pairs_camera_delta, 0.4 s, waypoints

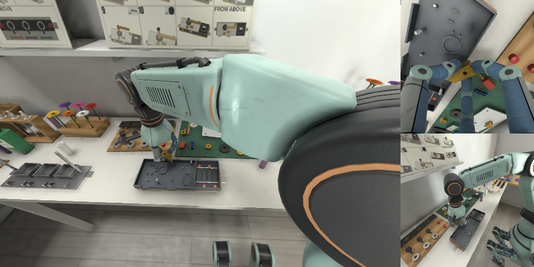R -128 69 471, 1 70 72, 4 -72 70, 18, tips 0 -18 146, 13 8 145, -15 8 146. Base. Head 3 45. Camera 468, 0 -70 -71

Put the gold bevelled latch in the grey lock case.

position x=-30 y=+28 z=-28 rotation rx=-0.1 ry=+25.2 rz=+26.1 grip=-14 thumb thumb_x=-1 thumb_y=+14 thumb_z=-7 index index_x=-9 index_y=-7 index_z=-5 middle middle_x=+13 middle_y=-12 middle_z=-8 | base forward=+0 left=+0 turn_left=+0.0
